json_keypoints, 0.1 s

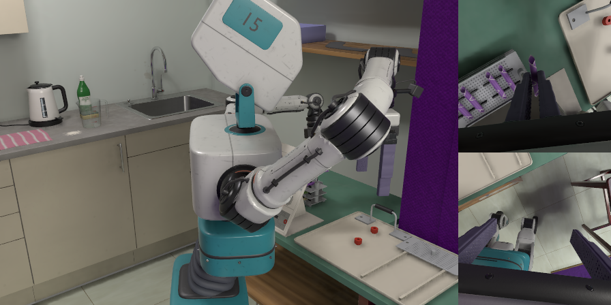R 342 -147 406, 0 0 -100, 0 -100 0, 128. L 405 541 152, 7 -26 -96, 22 -94 27, 11. Base. Camera -27 -1095 821, 5 94 -34, 100 -6 -2
{"right": {"points": [342.3, -147.5, 526.2, 342.3, -73.4, 406.3, 342.2, -221.4, 406.2]}, "left": {"points": [396.0, 572.5, 267.8, 408.0, 526.3, 156.6, 401.0, 555.6, 148.0]}, "base": [0.0, 0.0, 0.000]}

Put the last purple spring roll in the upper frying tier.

{"right": {"points": [342.5, -147.3, 526.1, 342.4, -73.3, 406.1, 342.4, -221.3, 406.1]}, "left": {"points": [365.1, 614.2, 274.0, 382.8, 570.7, 162.5, 371.6, 598.3, 154.2]}, "base": [-0.3, 0.1, 0.000]}
